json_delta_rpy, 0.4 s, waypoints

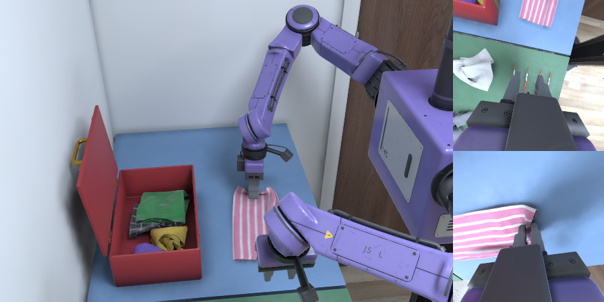R 422 -196 13, 1 7 -100, -12 -99 -7, 13. L 430 246 190, 1 -38 -93, -100 -3 0, 34. Base. Camera 561 856 890, -5 -82 -57, -100 7 -2

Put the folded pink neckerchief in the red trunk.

{"right": {"position": {"x": 0.5, "y": 5.9, "z": -2.1}, "rotation": {"roll": 0.4, "pitch": 0.0, "yaw": 0.0}, "grip": 0.09}, "left": {"position": {"x": 0.3, "y": -0.1, "z": -0.1}}, "base": {"forward": -0.1, "left": 0.0, "turn_left": 0.0}}
